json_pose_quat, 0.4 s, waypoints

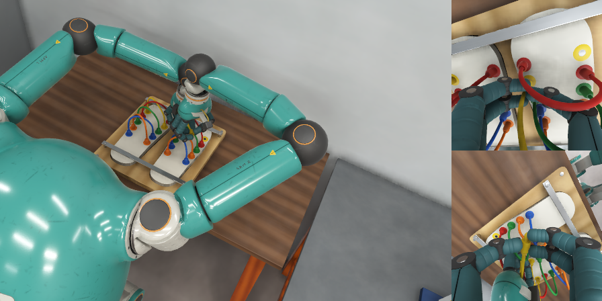R 418 -129 928, 1 1 -100, -84 55 -1, 5, tips 0 -13 129, 12 9 131, -12 9 130. L 497 -50 835, 4 11 -99, -29 -95 -12, 0, tips 0 7 130, 12 -4 131, -12 -5 131. Base. Camera -255 -421 1752, 62 17 -76, 43 -89 15
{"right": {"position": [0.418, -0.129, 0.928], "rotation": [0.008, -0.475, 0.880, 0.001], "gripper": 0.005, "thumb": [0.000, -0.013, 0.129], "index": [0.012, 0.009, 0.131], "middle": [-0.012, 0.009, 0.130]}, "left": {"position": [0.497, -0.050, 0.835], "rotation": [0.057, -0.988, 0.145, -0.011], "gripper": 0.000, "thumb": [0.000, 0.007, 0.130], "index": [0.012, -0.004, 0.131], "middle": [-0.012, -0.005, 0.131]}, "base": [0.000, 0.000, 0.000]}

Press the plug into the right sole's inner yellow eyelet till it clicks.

{"right": {"gripper": 0.000, "thumb": [0.000, -0.008, 0.126], "index": [0.012, 0.004, 0.128], "middle": [-0.012, 0.003, 0.127]}, "left": {"position": [0.497, -0.053, 0.822], "thumb": [0.000, 0.003, 0.129], "index": [0.012, 0.000, 0.131], "middle": [-0.012, -0.001, 0.130]}}
